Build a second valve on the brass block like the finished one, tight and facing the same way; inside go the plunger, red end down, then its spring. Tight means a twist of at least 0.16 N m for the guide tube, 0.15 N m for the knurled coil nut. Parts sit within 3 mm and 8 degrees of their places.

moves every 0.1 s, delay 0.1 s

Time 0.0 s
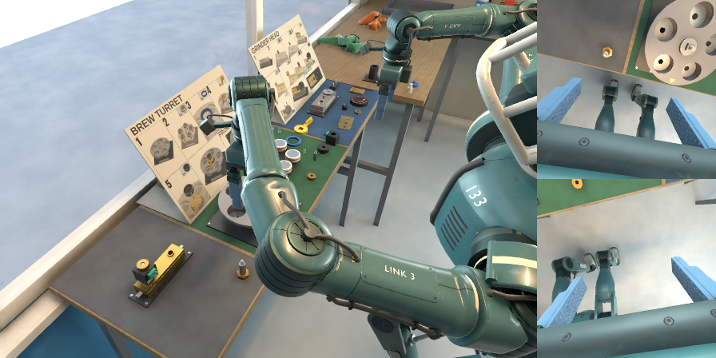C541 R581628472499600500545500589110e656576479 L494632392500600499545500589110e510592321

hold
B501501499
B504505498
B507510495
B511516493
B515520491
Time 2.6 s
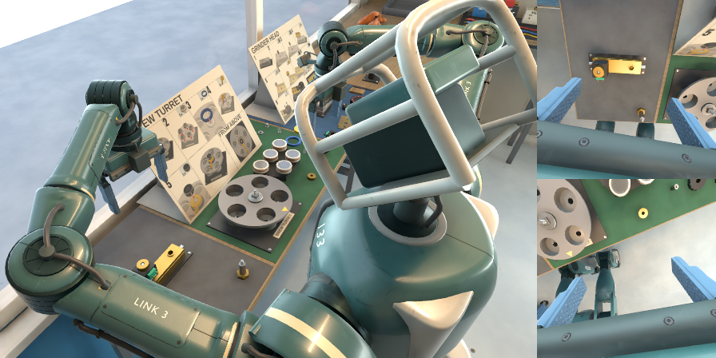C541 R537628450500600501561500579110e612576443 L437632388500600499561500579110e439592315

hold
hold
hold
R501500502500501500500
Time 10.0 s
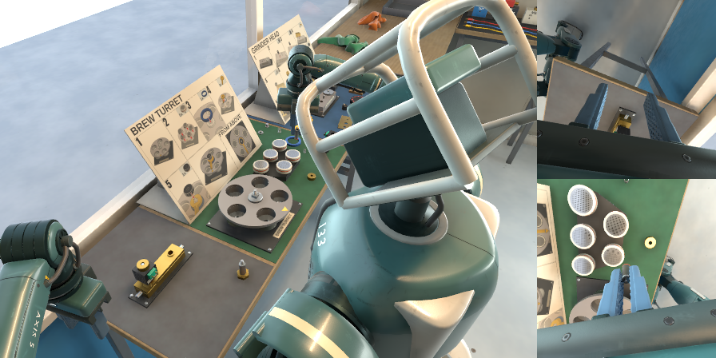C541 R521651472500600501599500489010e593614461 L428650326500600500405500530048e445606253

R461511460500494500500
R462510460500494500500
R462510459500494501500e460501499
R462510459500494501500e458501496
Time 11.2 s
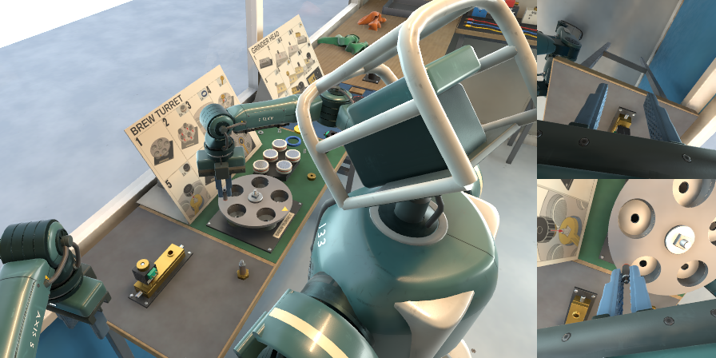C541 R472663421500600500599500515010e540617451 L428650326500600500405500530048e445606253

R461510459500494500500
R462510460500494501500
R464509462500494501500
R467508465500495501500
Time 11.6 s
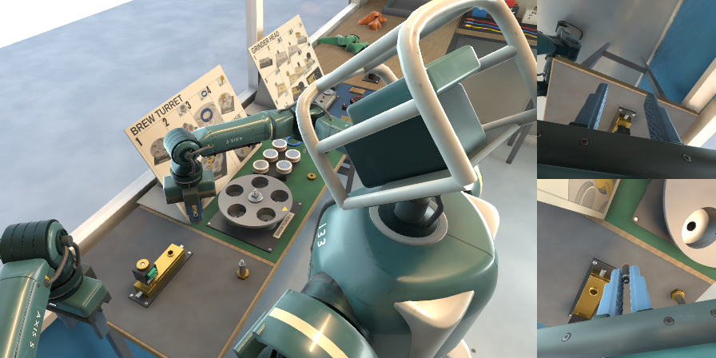C541 R456668404501600500597499524010e523619437 L428650326500600500405500530048e445606253

R473506472500496501500
R482504481500497501500
R491502492
hold
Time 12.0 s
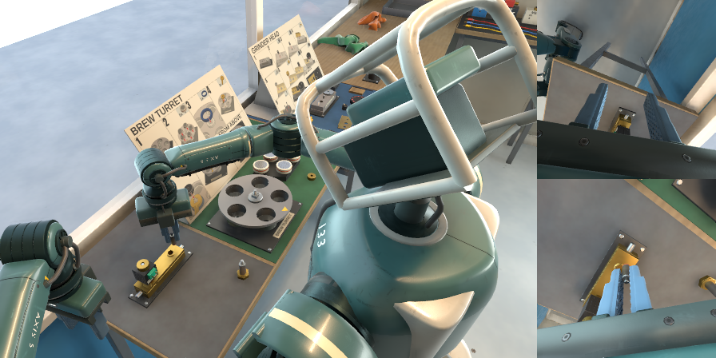C541 R445671392500600500596500530010e513619423 L428650325500600500405500530048e445606253

hold
R500500500
hold
R499502499
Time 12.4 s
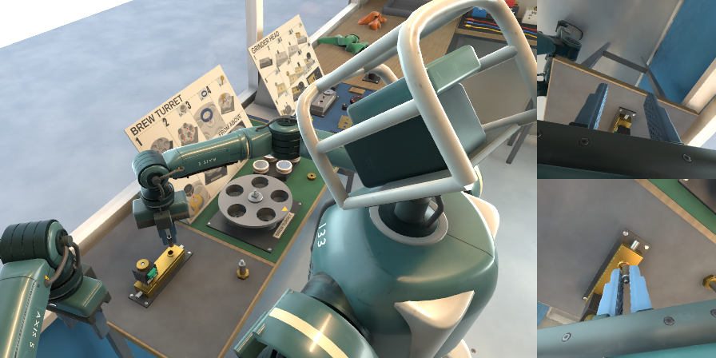C541 R444671392500600500595500530010e512619422 L428650326500600500405500530048e445606253

R499503497
R498505497499500500500
R498505497
R499505497
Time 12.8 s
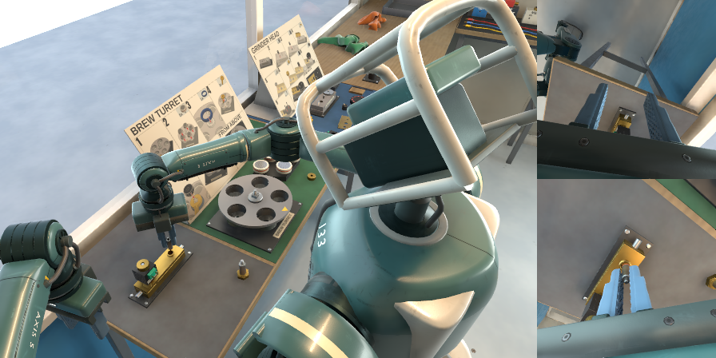C541 R443672391500600499595500530010e512620422 L428650326500600500405500530048e445606253

R499504497
R499504498
R500505499
R500505500
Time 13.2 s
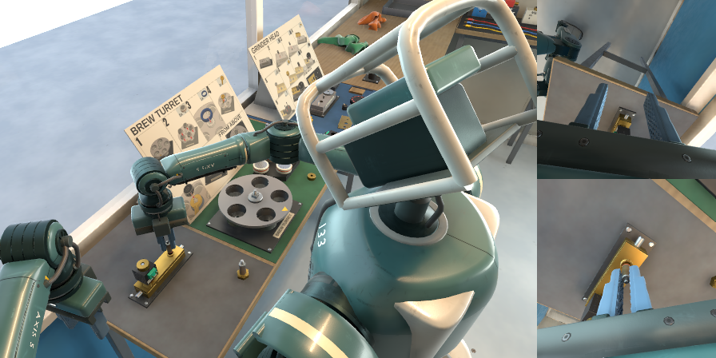C541 R443674390500600499595500530010e511621421 L428650326500600500405500530048e445606253

R500505500
R500504500
R500504500
R500505500
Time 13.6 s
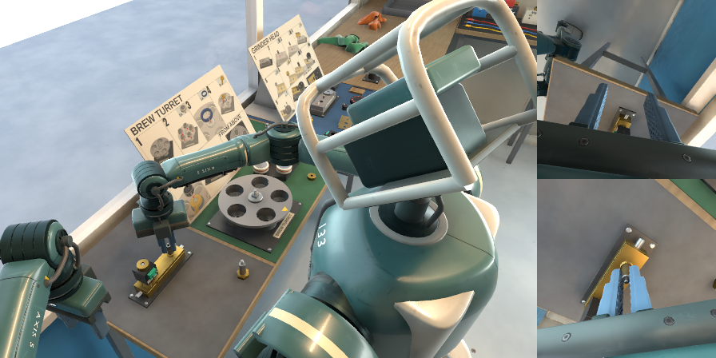C541 R443676390500600499595500530010e512622421 L428650326500600500405500530048e445606253

R500505500
R500504500
R500503500
hold
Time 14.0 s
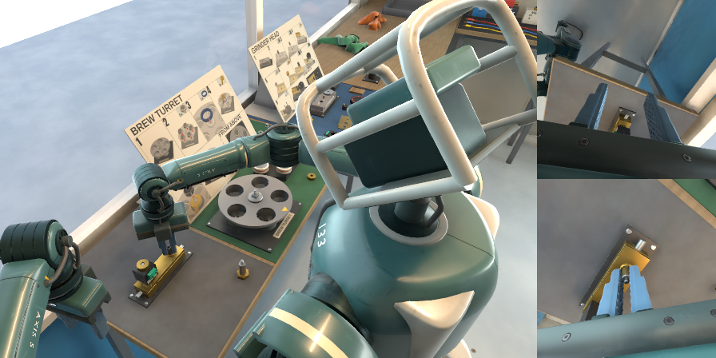C541 R443678390500600499595500530010e512623420 L428650326500600500405500530048e445606253

hold
R500501500500500499514
hold
hold
hold
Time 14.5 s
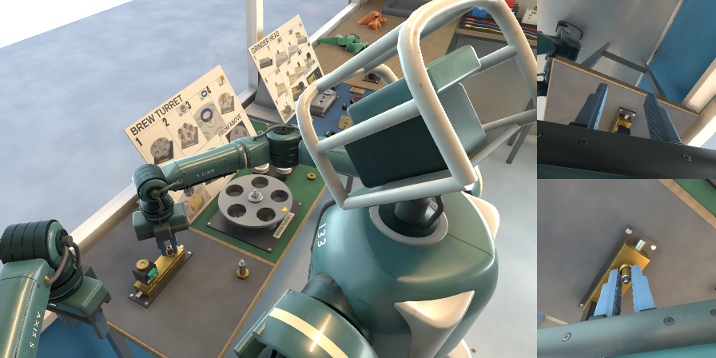C541 R443678390501600499595500530019e511623420 L428650326500600500405500530048e445606253

R500497500
R500487500
R502477503
R511477515500498501500
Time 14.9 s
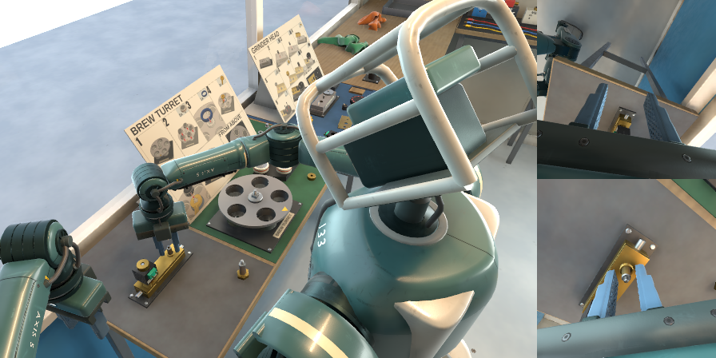C541 R443676390501600499595500530024e511622420 L428650326500600500405500530048e445606253

R522483529500497500504
R531491539500496500500
R534496542500495500500
R535500544500495500500
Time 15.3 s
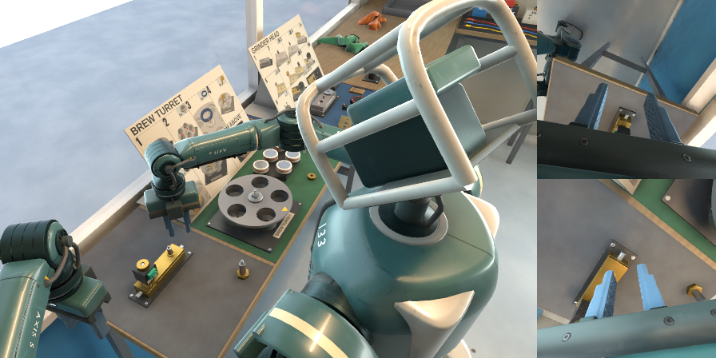C541 R451669400500600499594500533028e519619432 L428650326500600500405500530048e445606253

R534501544500495499500
R534501544500495499500
R535500543500495499503
R535500543500495500500
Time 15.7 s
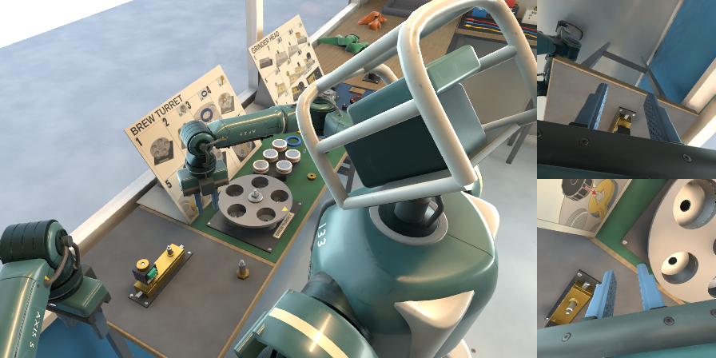C541 R465669418500600500592501540028e535619447 L428650326500600500405500530048e445606253

R534500543500495500500
R534501543501496499497
R534501544501496499500
R534500543500495500500
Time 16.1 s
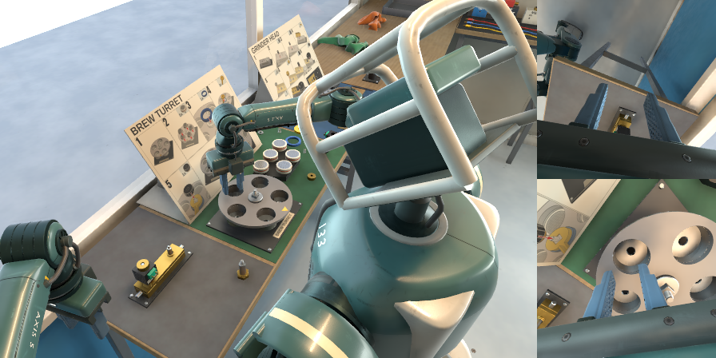C541 R480669436499600500589501547028e552619457 L428650326500600500405500530048e445606253

R534500543500495500500
R534500544500495499500
R534500543500495499500
R534500543500496500504
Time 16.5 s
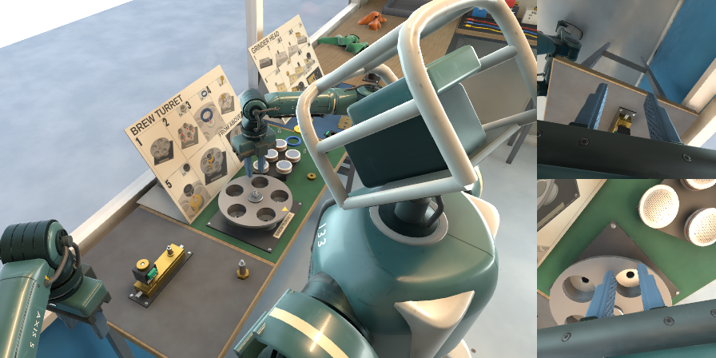C541 R495669454499600500585500553028e569619462 L428650326500600500405500530048e445606253

R535500543500496500500
R534500544500495500500
R534500543500495499503
R534500544501495499500
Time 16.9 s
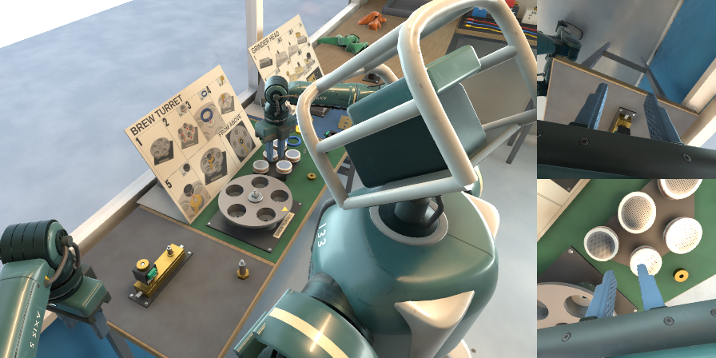C541 R509669472499600500581501559028e584619462 L428650326500600500405500530048e445606253

R535500543501495500500
R534501543500496500500
R533502542500496500500
R528511536500496500500
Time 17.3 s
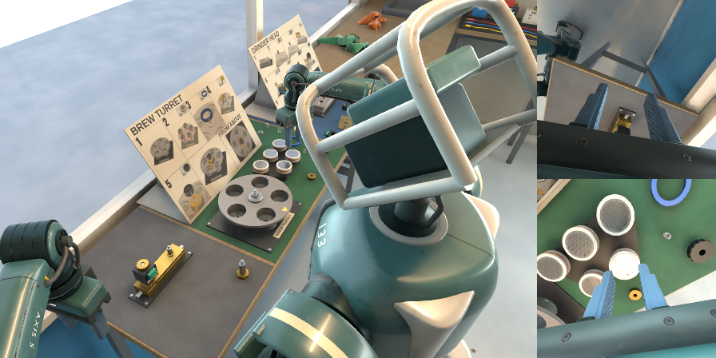C541 R524669490499600500577501564031e593619461 L428650326500600500405500530048e445606253

R522521527501497500500
R512524515
R504521505
R500512500
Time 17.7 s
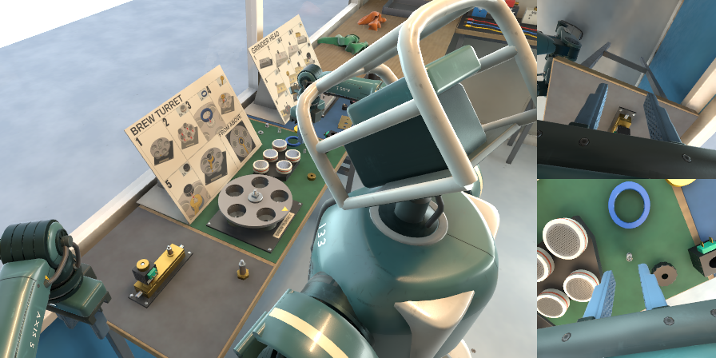C541 R533676502499600500574501567031e596620461 L428650326500600500405500530048e445606253

hold
hold
R500510501e498498501
R501519503e496502501 Le500498501
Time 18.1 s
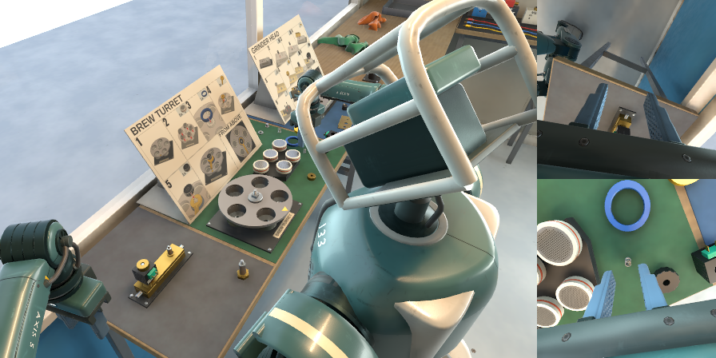C541 R533679502499600500574500567031e596621460 L428650326500600500405500530048e445606253

R501522503
R501519501
R500511500
hold
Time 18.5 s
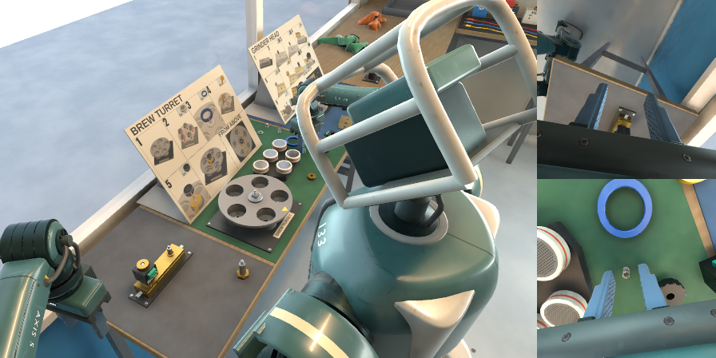C541 R534687503499600500574500567031e595623461 L428650326500600500405500530048e445606253

hold
R500500500500500500477
hold
hold
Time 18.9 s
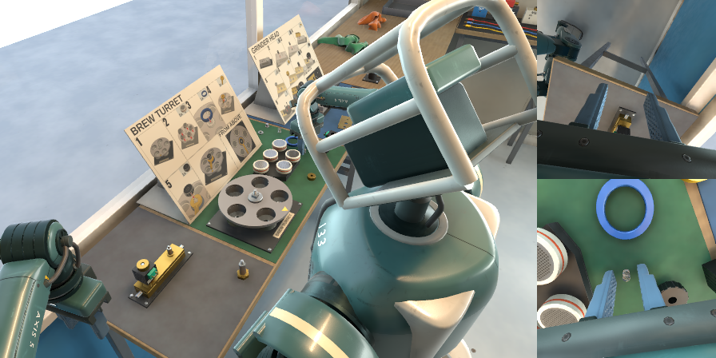C541 R534688503499600500574500567024e595623461 L428650326500600500405500530048e445606253

hold
hold
hold
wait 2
R500487500
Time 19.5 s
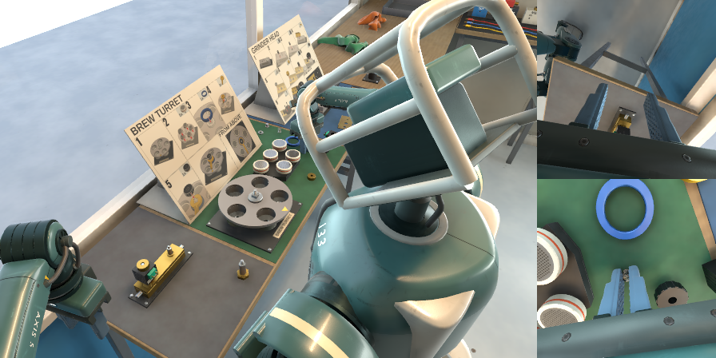C541 R534688503499600500574500567009e595623461 L428650326500600500405500530048e445606253

R499472500
R499457499
R496451495
R487457483
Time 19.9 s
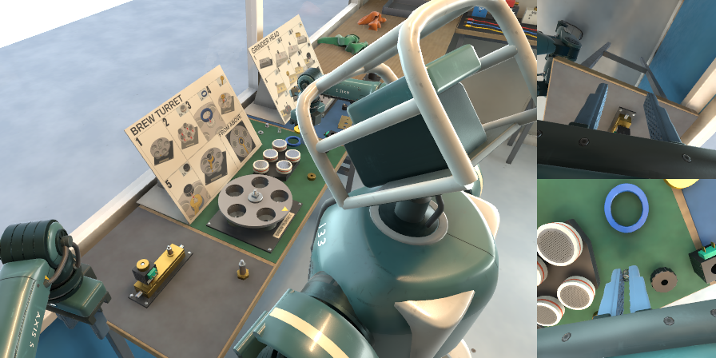C541 R533675502499600501574500567009e596620461 L428650326500600500405500530048e445606253

R476470470
R469486461
R466497457
R465502455e480499503
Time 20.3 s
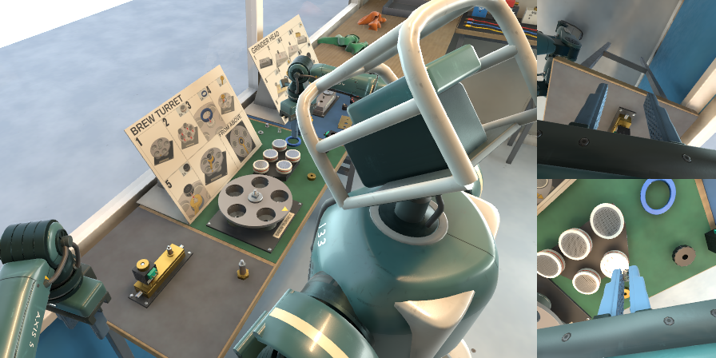C541 R523664489499600501574500567009e593617461 L428650326500600500405500530048e445606253

R465502456e475498503
R465502456
R465503455
R465502455
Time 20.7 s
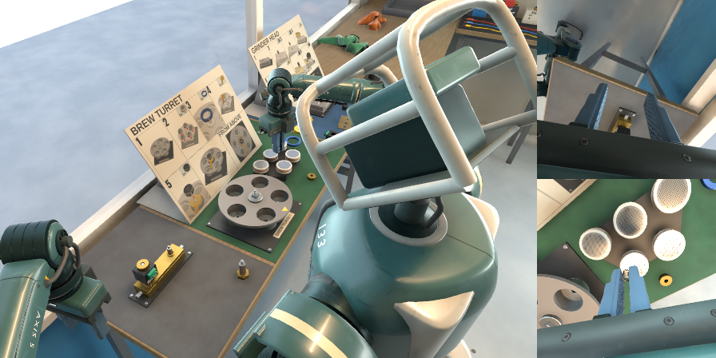C541 R508665471500600501574500567009e584617462 L428650326500600500405500530048e445606253

R465502455
R465502455
R465503455
R465502456
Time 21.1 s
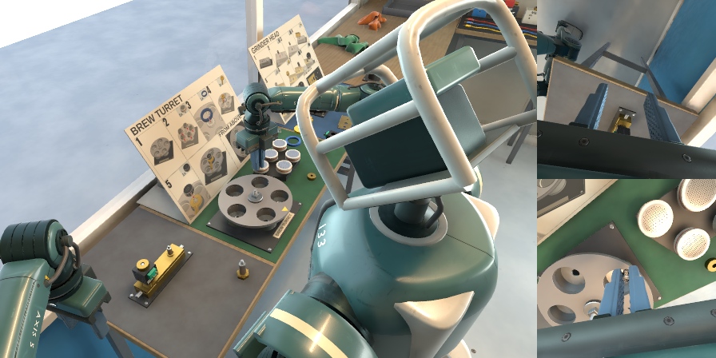C541 R493666452500600501574500567009e569618462 L428650326500600500405500530048e445606253

R465502456
R465502456
R465502455e456497482
R465502455
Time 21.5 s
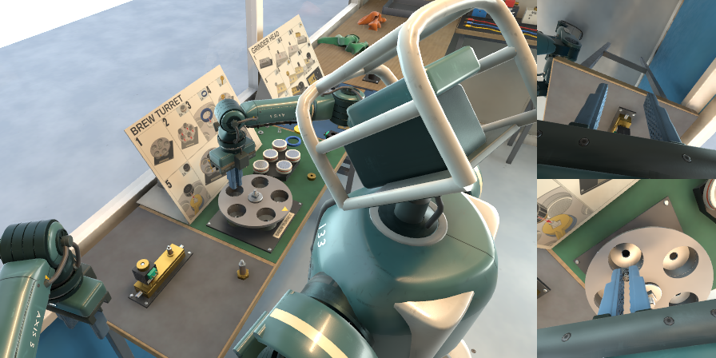C541 R478667434500600500574500567009e552619457 L428650326500600500405500530048e445606253

R464502455
R465502456
R465502456
R465502456
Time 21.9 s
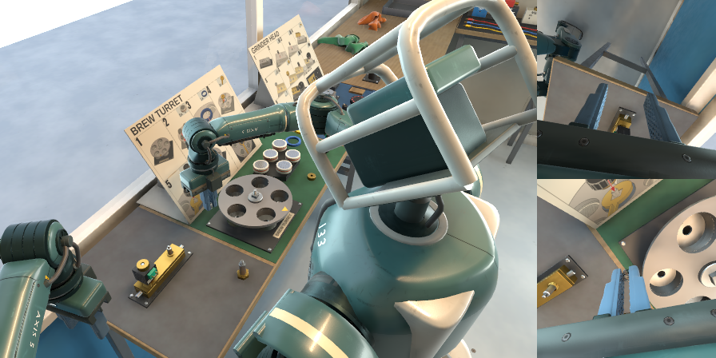C541 R463668415500600500574500567009e534619447 L428650326500600500405500530048e445606253

R465502456
R466501457
R469501461
R476501470
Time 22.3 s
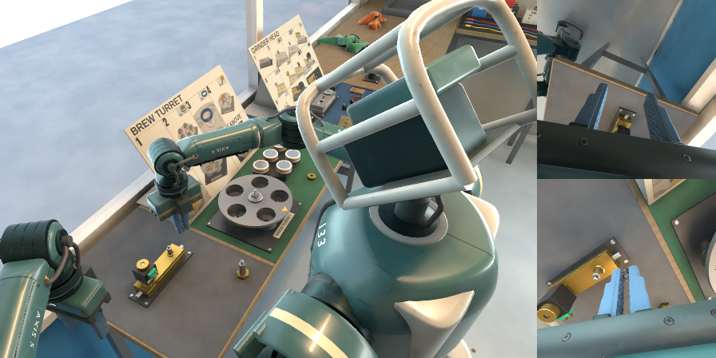C541 R449669397500600500574500567009e518618431 L428650326500600500405500530048e445606253

R484501479
R492500490
R497500497
hold
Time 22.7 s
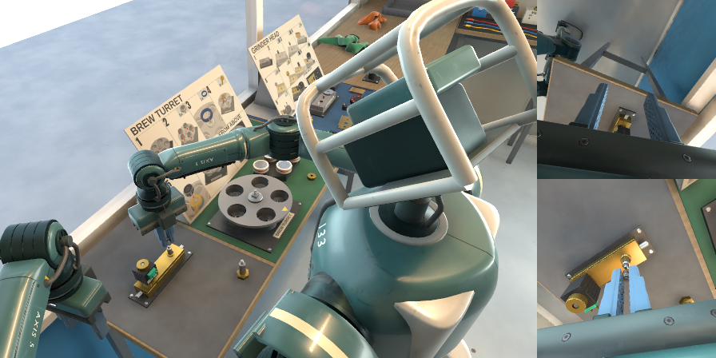C541 R443669390500600500574500567009e511618420 L428650326500600500405500530048e445606253

hold
hold
R500502500
R500503500
R500503500
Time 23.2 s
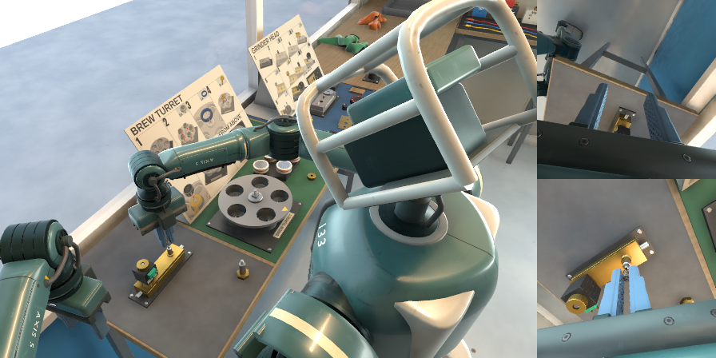C541 R443670390500600500574500567009e511618420 L428650326500600500405500530048e445606253

R500503500
R500505500
R500506500
R500506500
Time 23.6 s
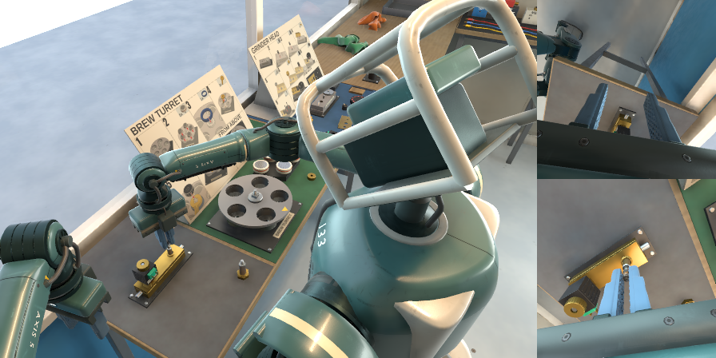C541 R443671390500600500574500567009e511619420 L428650326500600500405500530048e445606253

R500505500
R500505500
R500504500
hold
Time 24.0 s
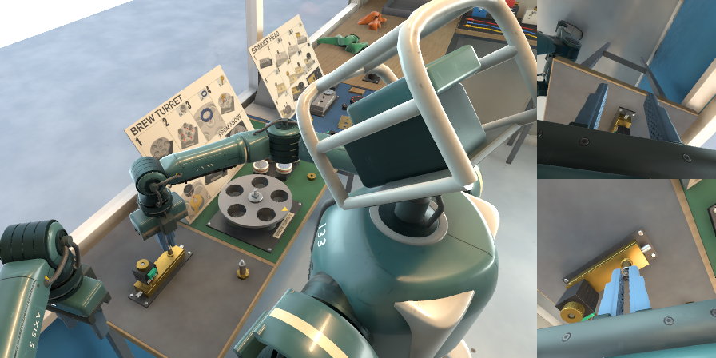C541 R443673390500600500574500567009e511620420 L428650326500600500405500530048e445606253

R500500500
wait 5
R500500500500500500514
hold
hold
hold
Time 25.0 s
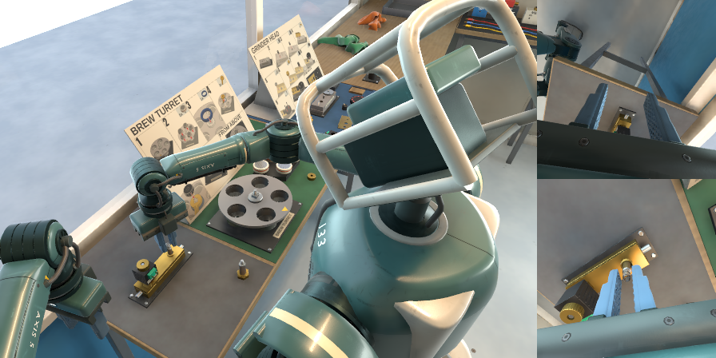C541 R443674390500600500574500567020e511620420 L428650326500600500405500530048e445606253

hold
R500492500 L506502505500496500500
R500479500 L515504514500489500500
R502464503499501500500 L526507525500481500500
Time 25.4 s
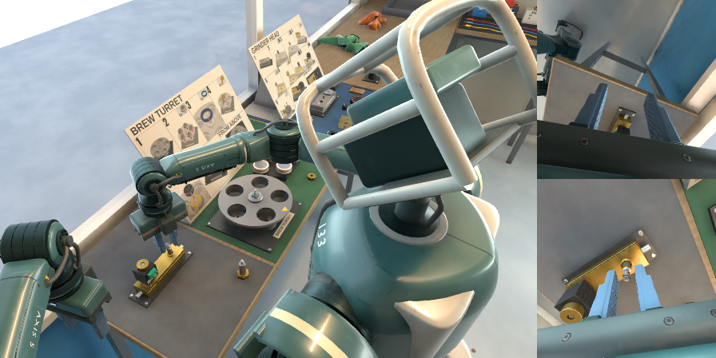C541 R443673390500600500574500567023e511620420 L428650326500600500404500528048e445606253

R505454506499504500503 L534510533500475500500
R514460517500510500500 L539512538500471500500
R526475529500519500500 L542512539501469500500e486489539
R535493540500525500500 L542512539501469499500e488487543
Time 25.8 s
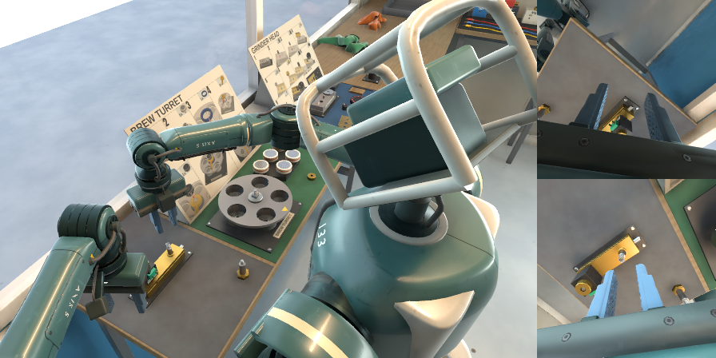C541 R446656392499600500578501562026e513611424 L442654339500600500400500495048e440603264

R538502542500527500505 L541511540501469499500
R538507542500527499500 L541512539500469499500
R538508542499527499500 L540512539500469500500
R538508542499528499500 L541512539501469500500
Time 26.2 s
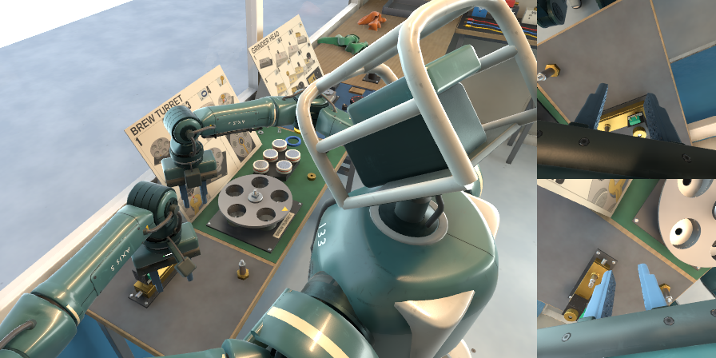C541 R461655409499600500596501529031e528612442 L459659355500600500412500453048e435599284

R538508542500528500505 L541512539501469500500e504493558
R537507542500527500500 L540511537501470499500e509492556
R538508542500527499500 L538510536501472499500e512495553
R538508542500527499500 L532509530501476499500
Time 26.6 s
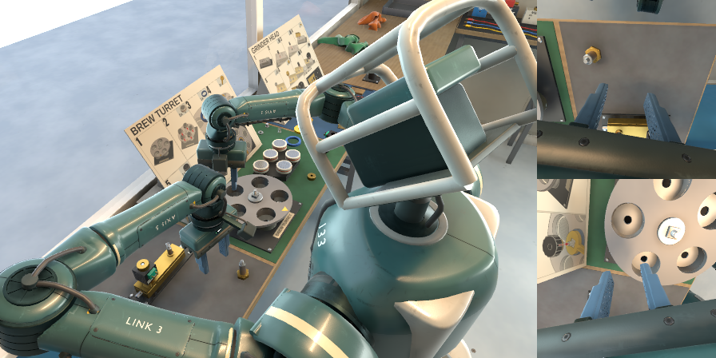C541 R477658427498600500599502489036e546615455 L476664371500600500440499420048e437596308

R538508542500527499504 L523507522500482500500
R538507542500527500500 L513504513500489500500
R538507542500527500503 L506501505
R537507542500527499500
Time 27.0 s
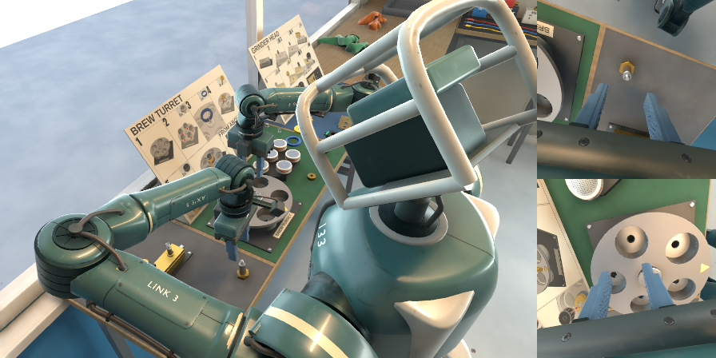C541 R493662445499600500587501451040e566617461 L486667381500600499464499407048e441595323

R537507542500527499500
R537507542500527499500
R538507542501527500505
R538507542501527500500
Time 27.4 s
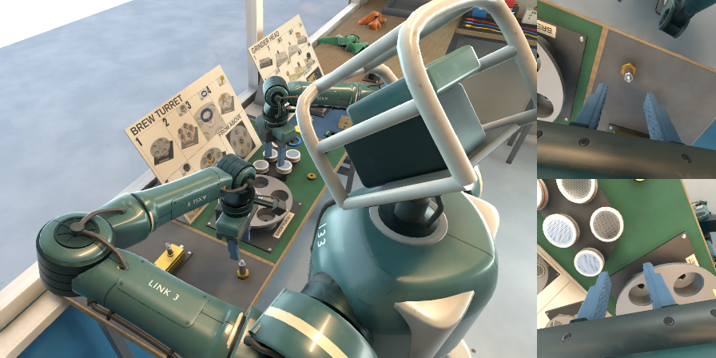C541 R509665462499600500562500421043e584619462 L487667381500600500464500407048e441595323

R538508542500527500500
R537508542500527500500
R537507542500527499505
R538507542500527499500
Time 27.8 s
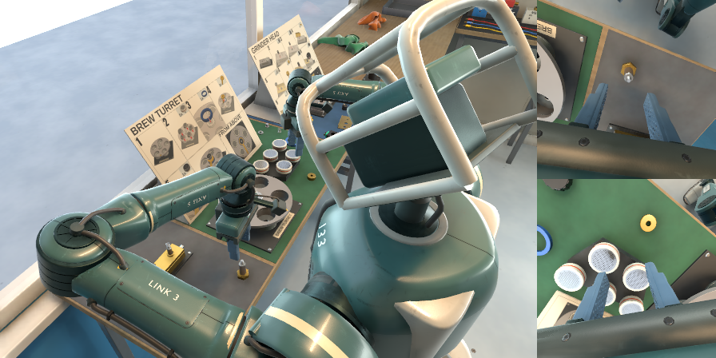C541 R525668480499600500527500404048e598619460 L487667381500600500464500407048e441595323

R538507542500527500500
R538508542501527500500
R538508542501527500504
R536507541501526499500e506498498
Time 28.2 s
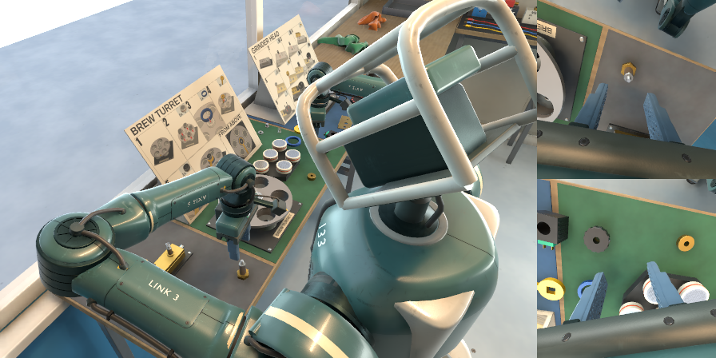C541 R541671497499600500487500401053e605619458 L487667381500600500464500407048e441595323

R534506539500525499500e500498500
R528505532501520500500e499498501
R521504523501515500500
R512502513501509500500
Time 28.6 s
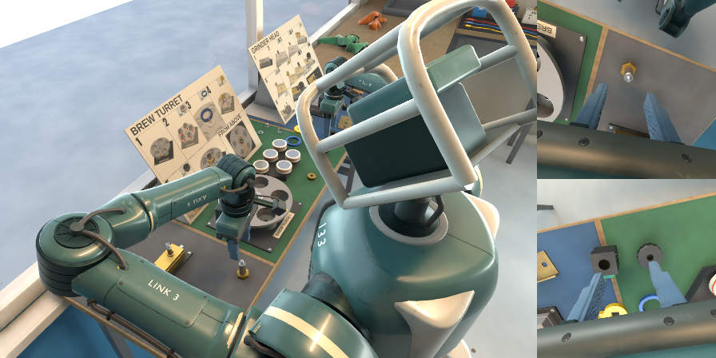C541 R555674513499600500453500412057e606619458 L487667381500600500464500407048e441595323

R504501506500503500504
hold
hold
R500500500500500500497
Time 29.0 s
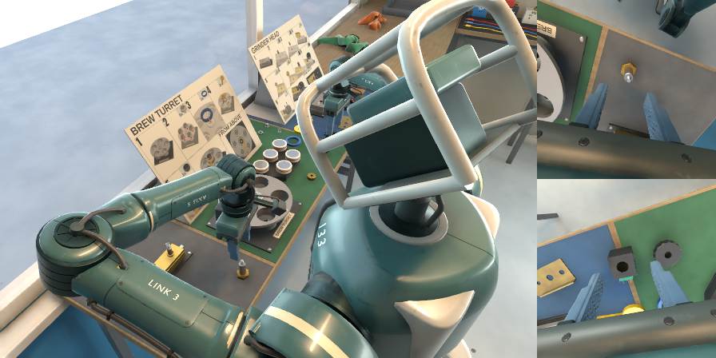C541 R558674517499600500447500415061e606619458 L487667381500600500464500407048e441595323

hold
hold
L500502500
L501510499
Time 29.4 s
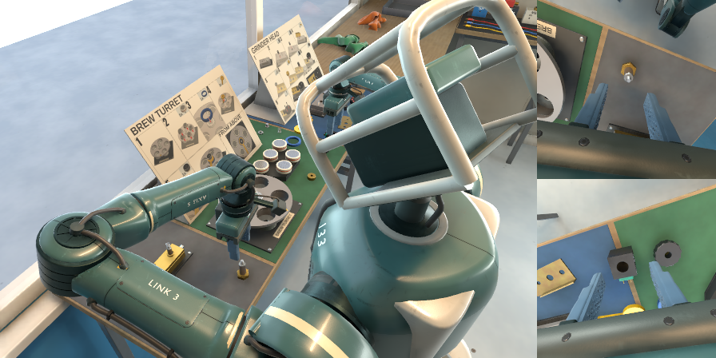C541 R558674517499600500447500415058e606619458 L487667381500600500464500407048e441595323

L502520498500501500500
L501529498
L501534498
L501535499
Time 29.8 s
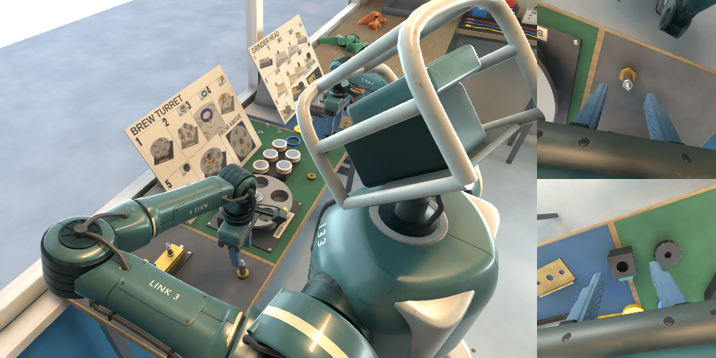C541 R558674517499600500447500415058e606619458 L487674380500600500464500407048e441599324

L500533500
L500527500
L500520500
L499510500
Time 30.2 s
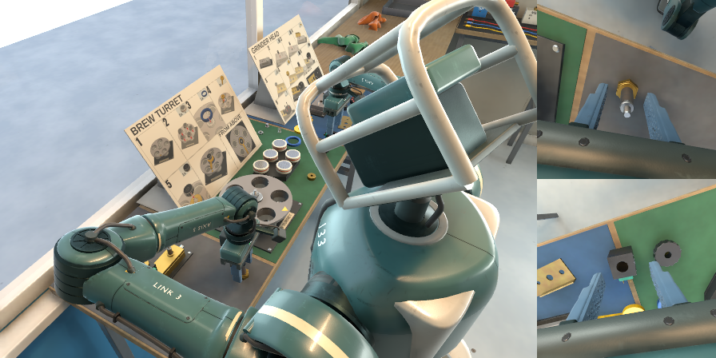C541 R558674517499600500447500415058e606619458 L488688380500600499463500407048e441607327

hold
L500500500
L500500500500500500470
hold
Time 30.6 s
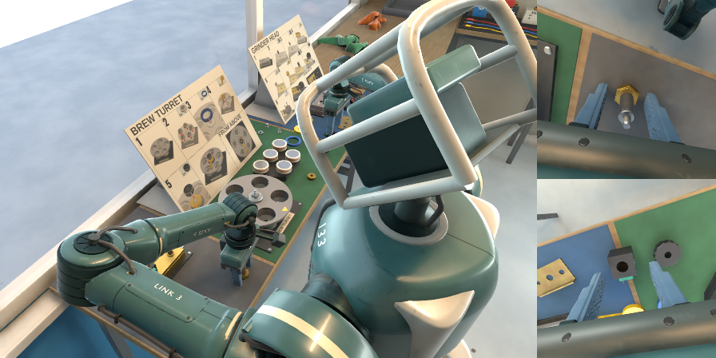C541 R558674517499600500447500415058e606619458 L487690380500600500463500407048e441608327

hold
hold
hold
hold
